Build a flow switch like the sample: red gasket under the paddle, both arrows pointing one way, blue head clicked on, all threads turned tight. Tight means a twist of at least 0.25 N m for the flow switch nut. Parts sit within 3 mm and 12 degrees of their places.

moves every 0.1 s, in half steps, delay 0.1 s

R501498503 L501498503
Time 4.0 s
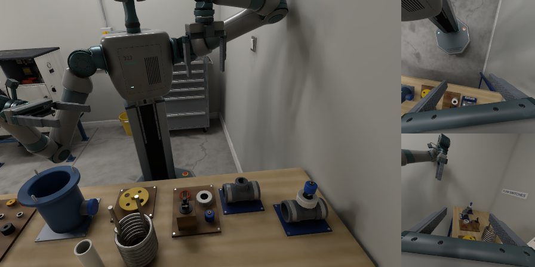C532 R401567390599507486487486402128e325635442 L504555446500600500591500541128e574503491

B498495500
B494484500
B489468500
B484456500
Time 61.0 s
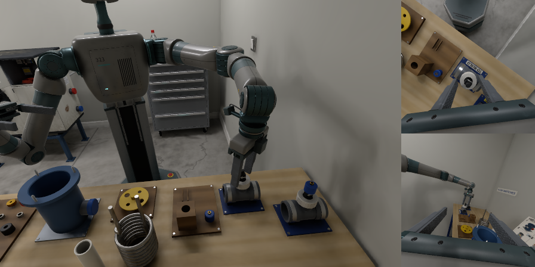C532 R371567388599507486487486402128e295634440 L527614365488599507556501583064e526543445

L460492496511398528500
L453504492507398530500
L449512487503398533474
L448514486499398532500
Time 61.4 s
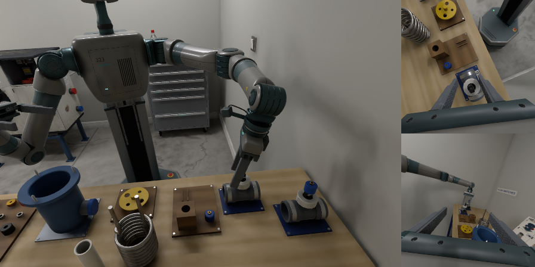C532 R371567388599507486487486402128e295634440 L520614363471596500504501600043e528547448

L448514481494396532500e564530571
L451512481490396531500
L452512479485396531500
L455512478482396529500
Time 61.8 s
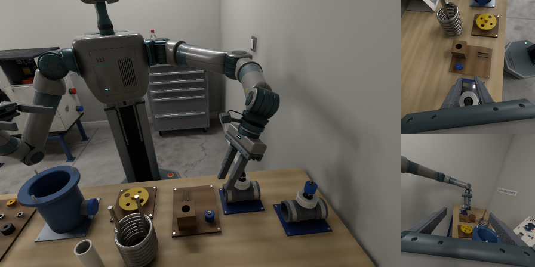C532 R371567388599507486487487402128e294635439 L513617360462590477450501586038e539551461

L459512479479402525500e549504579
L464508482478414519500e537492561
L469506485479424515500e526486545
Re507502497 L473506487480432513500e515496529
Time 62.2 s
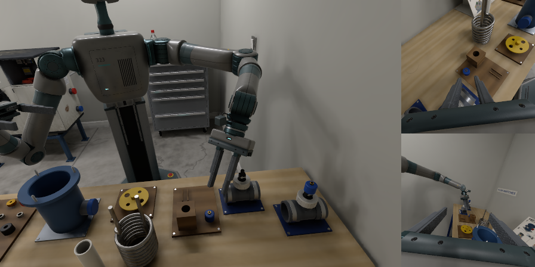C532 R371566388599507486487486402128e295635440 L507619356472582450414501551038e546551472

L476506489481436512500e509520520
L478504491480438509500e501552513
L479504492480438506500e494578506
L482502491481438504500e484590495
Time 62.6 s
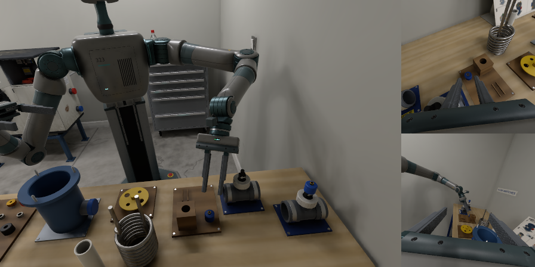C532 R371567388599507486487486402128e295635439 L504620355488575435402501519038e547556475

L486498491480442502500
L490494494483452501500
L495494497487466501500
L498498496
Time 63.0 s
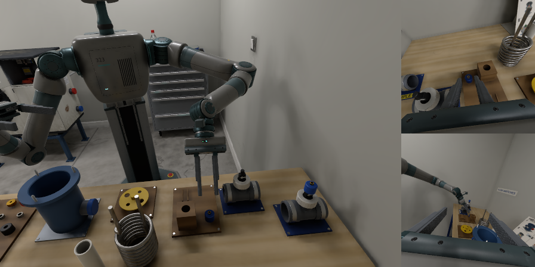C532 R371567388599507486487486402128e295635439 L501620353506569428400500492038e544567473

L501504498
L501504498498496499500
hold
hold
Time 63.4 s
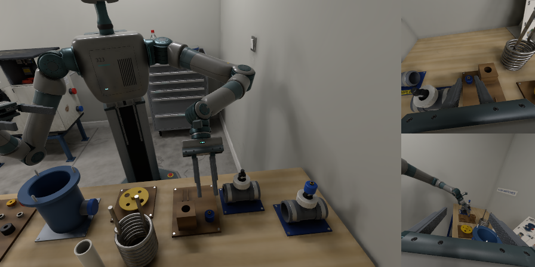C532 R371567388599507486487486402128e295635439 L502621353509568427401500488038e543569472

hold
L499502497
L500510493
L502522485
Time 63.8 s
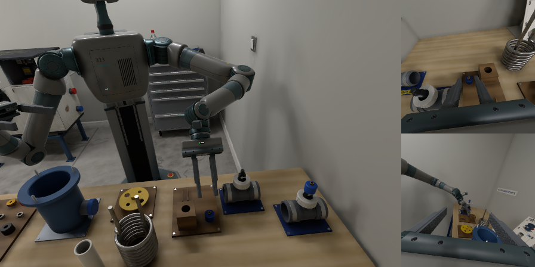C532 R371567388599507486487486402128e295635439 L502622352509568427401500488038e543569471

L502532478
L502544471
L504550467
L504550467
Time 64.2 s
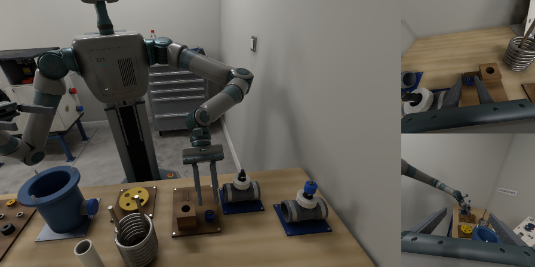C532 R371567388599507486487486402128e295635439 L502628348509568427401500488038e540573469

L504542472e481518478
L503530481
L500518488
L500508496
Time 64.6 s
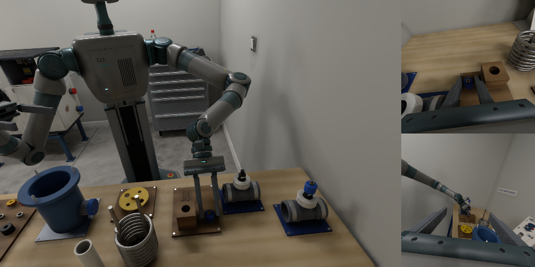C532 R371567388599507486487487402128e295635439 L503634343509568427401500488038e538575466

hold
L501500503
L501500503500502500462
hold
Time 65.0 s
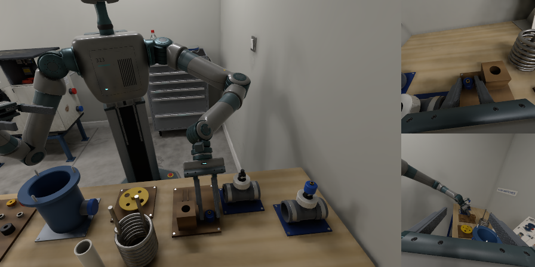C532 R371567388599507486487486402128e295635439 L502635343509568427401500488029e538575466

L501498503
hold
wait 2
L501488503
L501476503
